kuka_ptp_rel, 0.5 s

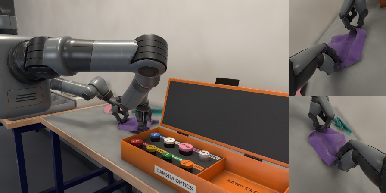R joints 72 73 -101 122 32 -33 66, 534 -123 26, 1 1 -100, 85 53 2, 0, tips 17 42 121, 24 55 124, 6 51 122, -14 43 57. L joints 44 52 -68 117 31 -56 51, 536 42 17, 2 -1 -100, -86 52 -2, 0, tips 18 -46 120, 24 -54 124, 6 -53 123, -14 -43 57. Torso joints 660. Camera -159 -885 397, 67 71 -21, 73 -68 0

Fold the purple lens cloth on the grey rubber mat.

R: PTP_REL {A1 -0.09, A2 0.04, A3 0.03, A4 0.07, A5 -0.17, A6 -0.03, A7 0.09}
L: PTP_REL {A1 1.56, A2 1.11, A3 -0.17, A4 1.35, A5 1.39, A6 -0.64, A7 0.59}
